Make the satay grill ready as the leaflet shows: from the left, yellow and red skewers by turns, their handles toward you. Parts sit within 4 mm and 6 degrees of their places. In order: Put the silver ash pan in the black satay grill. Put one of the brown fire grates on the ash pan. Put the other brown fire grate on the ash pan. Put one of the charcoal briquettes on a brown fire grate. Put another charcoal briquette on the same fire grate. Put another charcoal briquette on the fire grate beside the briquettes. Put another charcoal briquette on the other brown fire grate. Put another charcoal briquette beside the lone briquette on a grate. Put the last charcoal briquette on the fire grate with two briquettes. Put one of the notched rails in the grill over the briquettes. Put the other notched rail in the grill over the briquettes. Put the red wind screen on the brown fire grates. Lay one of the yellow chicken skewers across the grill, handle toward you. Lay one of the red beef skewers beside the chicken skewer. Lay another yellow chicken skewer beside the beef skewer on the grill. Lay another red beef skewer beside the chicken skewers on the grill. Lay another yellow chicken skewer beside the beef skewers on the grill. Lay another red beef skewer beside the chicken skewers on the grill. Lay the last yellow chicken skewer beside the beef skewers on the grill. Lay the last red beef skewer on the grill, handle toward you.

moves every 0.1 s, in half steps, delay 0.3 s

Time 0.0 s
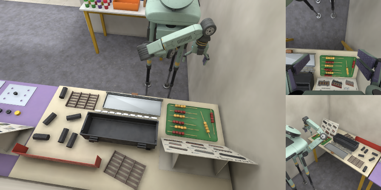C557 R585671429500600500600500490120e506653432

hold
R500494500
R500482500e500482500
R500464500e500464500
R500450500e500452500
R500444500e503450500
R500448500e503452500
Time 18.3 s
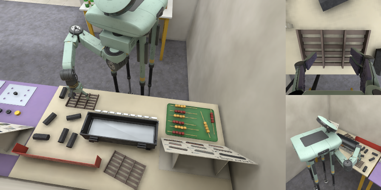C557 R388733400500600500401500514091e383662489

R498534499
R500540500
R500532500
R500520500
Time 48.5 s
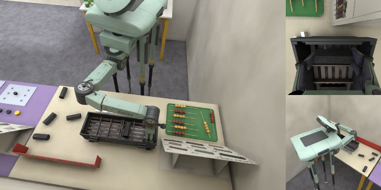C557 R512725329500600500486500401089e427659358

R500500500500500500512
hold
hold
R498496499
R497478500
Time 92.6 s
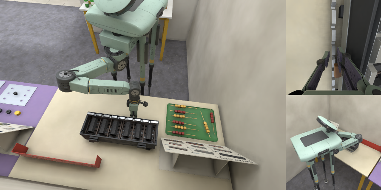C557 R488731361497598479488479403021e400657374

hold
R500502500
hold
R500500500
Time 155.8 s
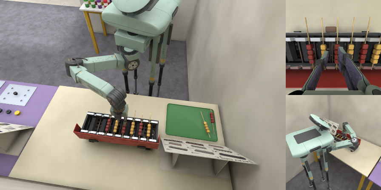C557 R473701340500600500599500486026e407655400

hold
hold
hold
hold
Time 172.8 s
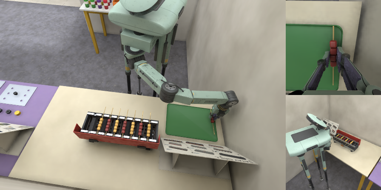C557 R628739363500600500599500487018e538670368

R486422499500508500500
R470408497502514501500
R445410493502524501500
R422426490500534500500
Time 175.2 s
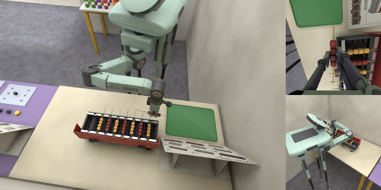C557 R512700351501600500466500406017e427650386

R375482485499554502500
R380482485499554502500
R377482486502556501500
R380484485502554501500
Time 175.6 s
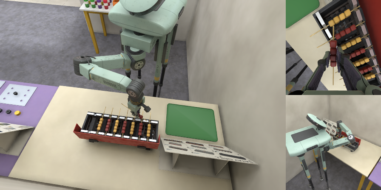C557 R490696348500600500436500423017e417650400

R375484485499554502500
R377484486499554502500
R379488487499554502500
R384500486502552501500
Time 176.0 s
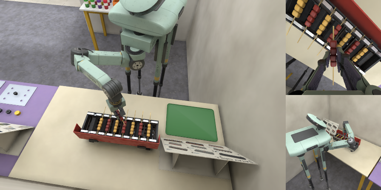C557 R464693345501600501411501454017e410649415

R399526487502544501500
R413552488499538502500
R438578492499528502500
R464588495499516502500e487528513
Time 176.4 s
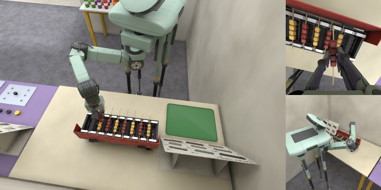C557 R436691342501600501400501495017e407649426

R485578496
R496556499499502502500
R500532500
hold
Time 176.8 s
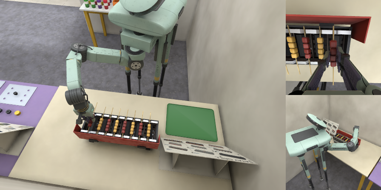C557 R424707341500600500401500513017e404655429

hold
R500500500500500500516
hold
hold
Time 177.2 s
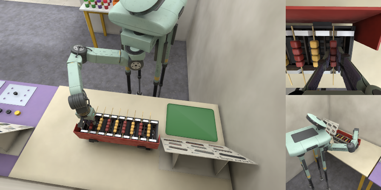C557 R424713341500600500401500513017e403657429

hold
hold
hold
R502498501
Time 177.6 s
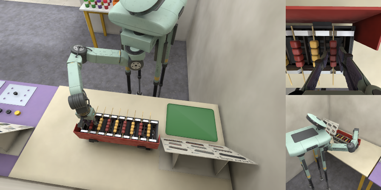C557 R424713341500600500401500513034e403657429

R505486509
R511470519
R520448530
R527432541
R530420549
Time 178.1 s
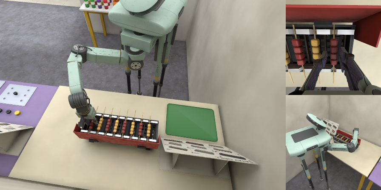C557 R425710343500600500401500513034e404655430

R532416553
R532420550
R527430544
R520446533
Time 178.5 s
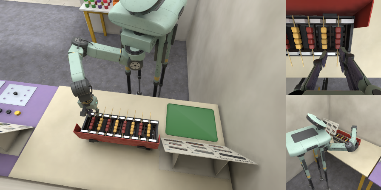C557 R431696351499600500401500513034e405649436

R513464523
R507482511
hold
hold
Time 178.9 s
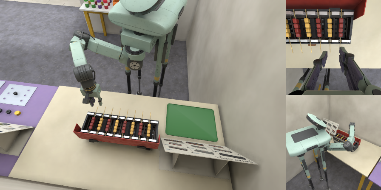C557 R436682360499600500401500513034e408641443

hold
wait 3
R499502502
hold
R500500500
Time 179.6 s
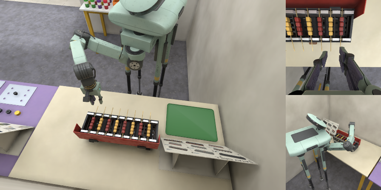C557 R436681360500600500401500513034e408641443

hold
hold
hold
hold
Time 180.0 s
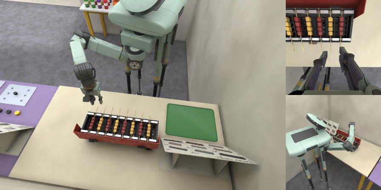C557 R436682360500600500401500513034e408641443

hold
hold
hold
hold
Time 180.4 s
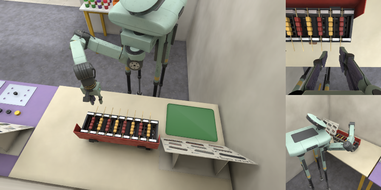C557 R436682360500600500401500513034e408641443

hold
hold
hold
hold
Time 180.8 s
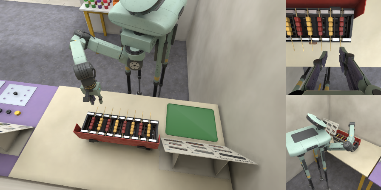C557 R436682360500600500401500513034e408641443

done
